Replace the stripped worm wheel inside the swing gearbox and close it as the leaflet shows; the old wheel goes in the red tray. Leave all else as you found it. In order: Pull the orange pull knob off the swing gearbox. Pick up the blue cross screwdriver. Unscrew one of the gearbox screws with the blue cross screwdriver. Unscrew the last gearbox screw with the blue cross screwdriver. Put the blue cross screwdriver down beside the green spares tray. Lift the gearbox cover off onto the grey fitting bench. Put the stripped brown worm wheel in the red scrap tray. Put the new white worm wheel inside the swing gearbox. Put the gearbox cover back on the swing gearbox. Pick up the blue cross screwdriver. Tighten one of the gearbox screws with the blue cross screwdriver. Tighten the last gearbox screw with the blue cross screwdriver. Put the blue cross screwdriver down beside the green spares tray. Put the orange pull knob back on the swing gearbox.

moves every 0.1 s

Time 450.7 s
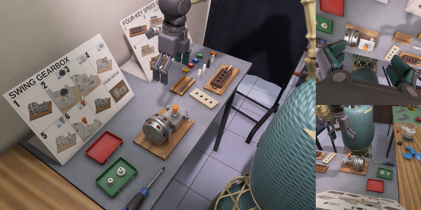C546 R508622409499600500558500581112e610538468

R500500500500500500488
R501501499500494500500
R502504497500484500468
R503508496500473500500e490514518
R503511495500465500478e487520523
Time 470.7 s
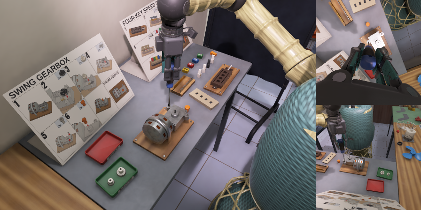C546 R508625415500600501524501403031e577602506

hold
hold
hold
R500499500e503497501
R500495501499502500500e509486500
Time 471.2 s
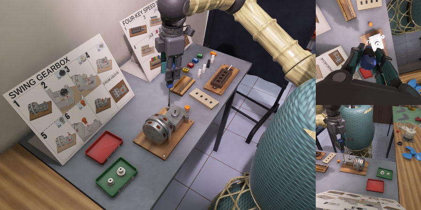C546 R508625415500600501533501406031e576603506

R500494500499515500500e514475498
R500496499500528500500e513475497
R500498500500534500500e511480497
R500500501500541500500
R501499500500548500500e513478496
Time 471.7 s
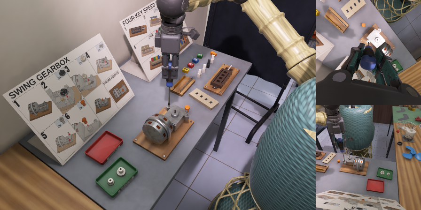C546 R508624415500600500480500402031e583591505

R501499499501552501500
R500500500501554500500e514474492
R500499500500555500500e514476492
R500499500500555500500
R500499499501555500500e515472488
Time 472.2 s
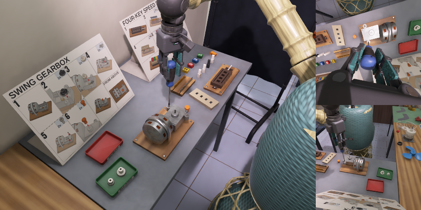C546 R508624415500600499406500467031e591576501

R500499499501555501500
R499500500501555500500e515473486
R500499500500555500500
R500499500500555500500e515473482
R500498499501556500500e515472480
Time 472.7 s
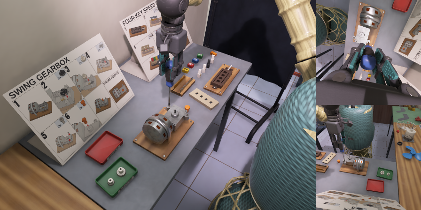C546 R508624415500600500425501566031e600561492

R500499500501557500500
R500499500501557501500e516470474
R500499499501556501500
R500499500500551500500e510480480
R500499500500545500500e508485483
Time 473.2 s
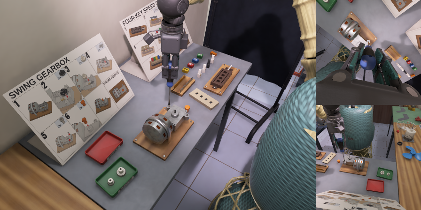C546 R508624414500600500521500598031e607546479

R500500501500546500500e510480476
R500499500500552500500
R500499499501556500500e513472459
R500499500501557500500e513474456
R501499501501557500500e513475452
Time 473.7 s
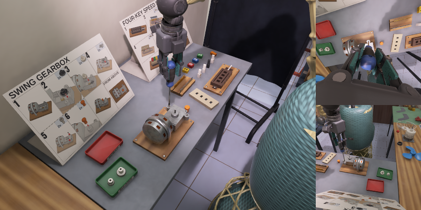C546 R508624415500600500594500535031e614533460

R501498500501558500500e511477449
R500499499501547501500
R500499500501523501500
R500500501
hold
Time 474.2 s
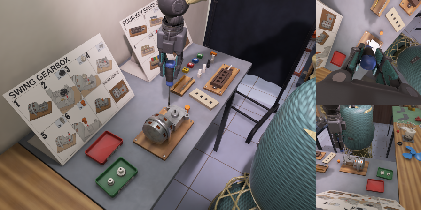C546 R508624415499600500596501471031e617525442

hold
hold
R501500499e498503508
R501501498e497505513
R500504499499500499500e496505513
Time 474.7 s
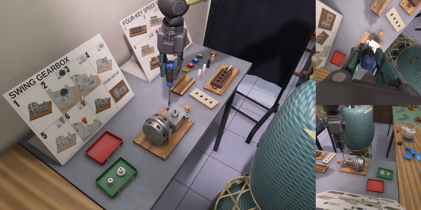C546 R508624414500600501596501472031e617527445

R500505499499496499500e495506515
R500504499500476500500e493513530
R501503499499454500500e490521546
R500503500498444499500e487527552
R500503500498442498500e485531551
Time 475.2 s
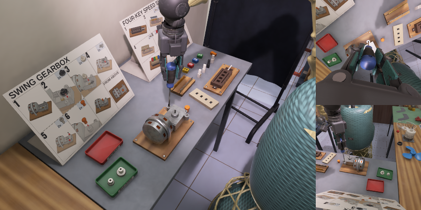C546 R508625414499600501596501529031e613534462

R500502500499441499500
R500502500499442499500e485531542
R500502500498448499500e487525531
R500502500498454499500
R501502499499454499500e488523524
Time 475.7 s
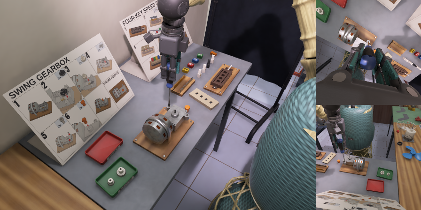C546 R508625414499600501525500597031e607548480

R501502499499449499500e485529528
R500502501498445498500
R500502501498444499500e483533527
R501502500499444499500e482533524
R500502499499444499500e483532521
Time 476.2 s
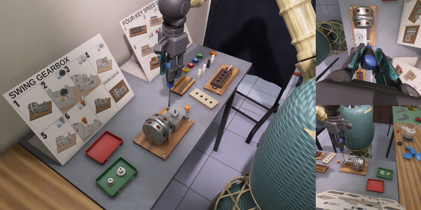C546 R508625414499600501430499571031e598563494

R500502500499445499500e483532518
R500502500499445499500
R500502500499445499500e484530515
R500502499499445499500
R500502499499445498500e483530511
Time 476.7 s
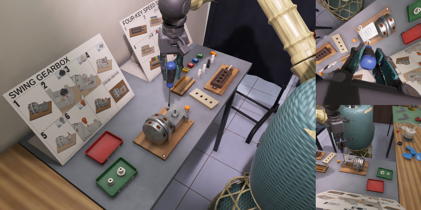C546 R508625415499600501403499474031e590579502

R500502499499446499500
R500502499499447499500e484529508
R501502499499447499500
R500502499499447498500e485527506
R500502499499447498500e484528505
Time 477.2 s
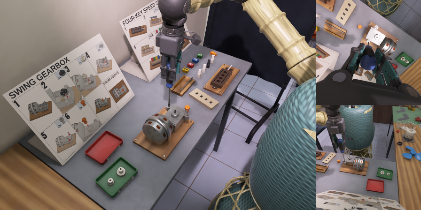C546 R508625415499600501473500404031e582593506

R500501500499448498500e485527504
R501500500499456499500e487525503
R501496499499476499500e490516500
R500494499500502499500e495504498
R500496499500529499500e503490498
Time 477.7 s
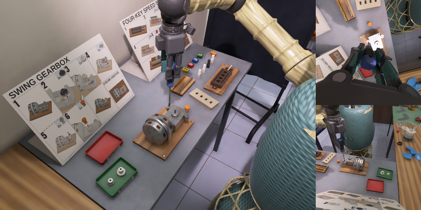C546 R508624415500600500528500404031e577603506

R500499499501546500500e511479498
R500499500501552500500e513476497
R500499500500552500500
R500499500500553501500e515475496
R501499500500553501500
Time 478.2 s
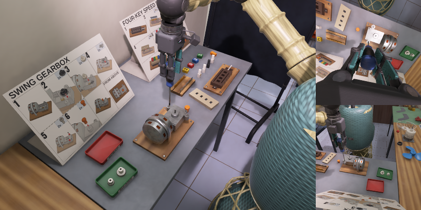C546 R508624415500600500438500422031e584590505

R500499499500553500500e515475494
R500499499501554500500e513475492
R500500500501555500500
R500499500500555500500e516472489
R501498499500555500500e515474489
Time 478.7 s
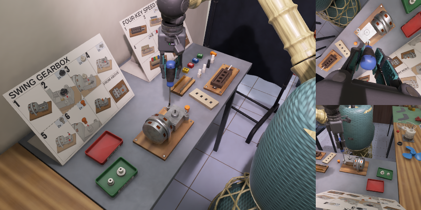C546 R508624414500600500401500514031e592575500

R500499500501555500500e515473487
R500499500501555500500e515472484
R500499499501555500500e516472483
R500499500501555501500
R500499500501556501500e517470478
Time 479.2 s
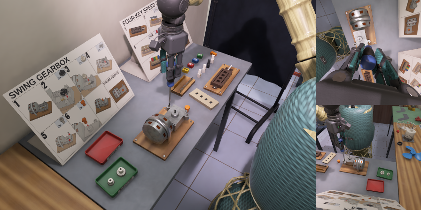C546 R508624414500600500464500593031e600559491

R500499499500558500500
R500500500500558500500e515471473
R500499500501558500500e515471471
R500499500501557500500
R500499499501557500500e515471463
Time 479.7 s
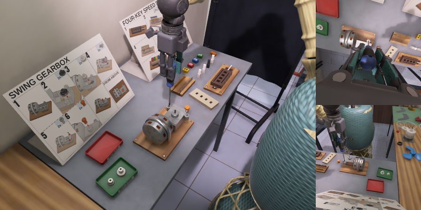C546 R508624414500600500568500574031e609543474

R500498499501558500500
R500499500501558501500e514473457
R500499500501558501500
R500499500500548500500e510479459
R500498500500526500500
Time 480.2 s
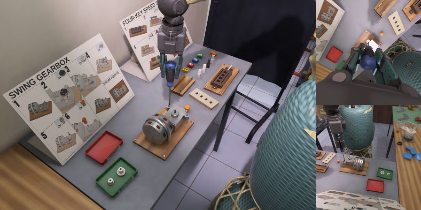C546 R508624414500600500597500477031e616529451

hold
hold
hold
R500500499
hold
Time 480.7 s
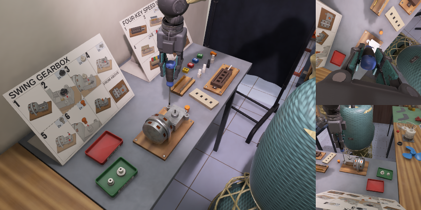C546 R508624414500600500596500471031e616528449

R500500499
hold
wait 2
R500501500
R499502500
R499503500
